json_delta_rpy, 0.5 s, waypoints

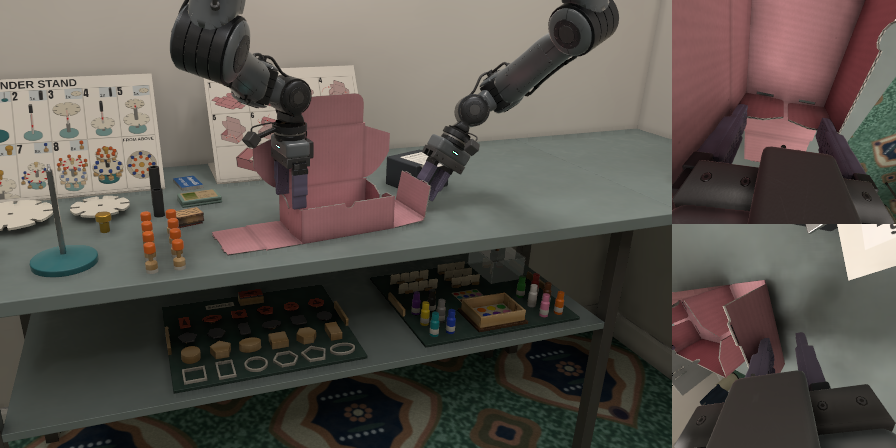R 325 -226 48, 2 54 -84, -3 -84 -54, 29. L 344 97 83, 1 0 -100, -100 3 -1, 85. Base. Camera -798 576 522, 82 -42 -38, -45 -89 1

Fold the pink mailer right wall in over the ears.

{"right": {"position": {"x": -2.1, "y": 1.2, "z": -1.4}, "rotation": {"roll": -0.5, "pitch": -0.1, "yaw": 0.0}, "grip": 0.66}, "left": {"position": {"x": -7.0, "y": 0.7, "z": -11.0}, "rotation": {"roll": -0.1, "pitch": 0.4, "yaw": 0.2}}, "base": {"forward": 0.2, "left": 0.0, "turn_left": 0.0}}
